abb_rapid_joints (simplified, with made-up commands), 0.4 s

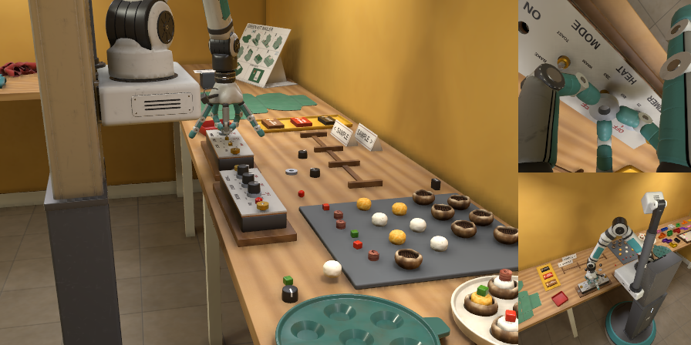R joints -54 34 123 0 23 -23, 311 346 81, 0 0 -100, 22 98 0, 27, tips 0 -21 132, 99 -32 141, 12 17 132, -13 17 132, -100 -33 140. Torso joints 771. Base. Camera -33 -1287 528, 25 91 -32, 96 -26 -1
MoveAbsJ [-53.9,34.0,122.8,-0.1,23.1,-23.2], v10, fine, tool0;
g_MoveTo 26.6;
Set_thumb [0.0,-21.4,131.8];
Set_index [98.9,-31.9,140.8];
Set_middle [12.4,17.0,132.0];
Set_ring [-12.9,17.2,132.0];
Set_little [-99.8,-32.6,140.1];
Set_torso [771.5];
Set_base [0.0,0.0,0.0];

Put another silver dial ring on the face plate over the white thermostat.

MoveAbsJ [-53.7,35.2,122.3,1.1,22.5,-24.5], v20, fine, tool0;
g_MoveTo 11.9;
Set_thumb [0.0,-17.9,129.7];
Set_index [100.2,-32.2,140.1];
Set_middle [10.0,13.3,129.9];
Set_ring [-10.7,13.6,129.9];
Set_little [-100.0,-32.7,140.0];
Set_base [-0.1,0.1,0.0];
